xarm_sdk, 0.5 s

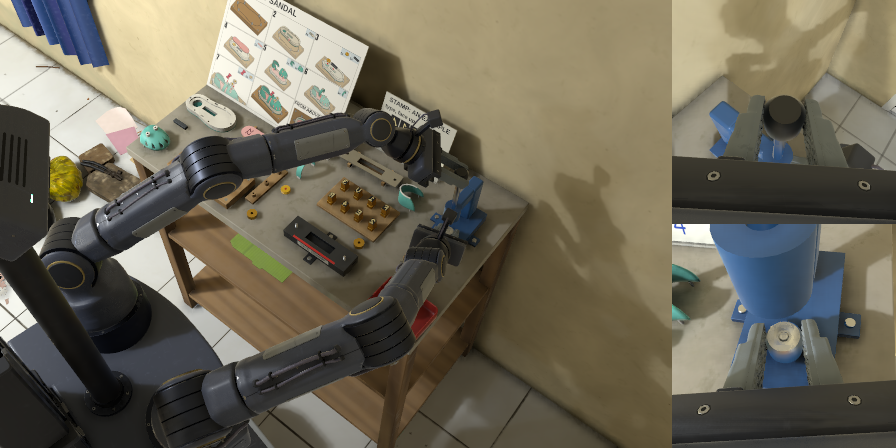R 742 -159 42, 74 34 -58, 41 -91 0, 27. L 744 -158 241, 58 -58 -57, -71 -71 0, 29. Base. Camera -33 -665 1354, 38 43 -82, 76 -65 0
right.set_servo_cartesian([742.0, -159.1, 41.9, -180.0, -54.8, 24.2])
right.set_gripper_position(206)
left.set_servo_cartesian([744.3, -158.2, 241.2, 179.9, -55.5, -44.9])
left.set_gripper_position(222)
base.move(0.0, 0.0, 0.0)

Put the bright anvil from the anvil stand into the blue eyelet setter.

right.set_servo_cartesian([740.7, -159.4, 40.8, -180.1, -54.8, 24.3])
right.set_gripper_position(369)
left.set_servo_cartesian([744.6, -158.1, 241.3, 179.9, -55.6, -44.9])
left.set_gripper_position(0)
